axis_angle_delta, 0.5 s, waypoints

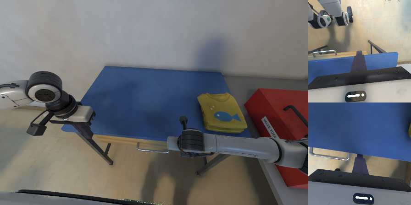R 376 -90 735, 29 0 -96, 1 -100 0, 0. L 337 295 869, 0 1 -100, -3 100 1, 0. Base. Head 6 49. Camera 146 8 1318, 66 7 -75, 10 -99 0

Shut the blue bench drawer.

right position: -1.2 -0.1 0.8; rotation: 0.10 -0.98 -0.17 2.7
left position: 0.1 0.0 -0.1; rotation: -0.09 1.00 0.00 0.1
base: 0.0 0.0 0.0
head: -0.1 0.0
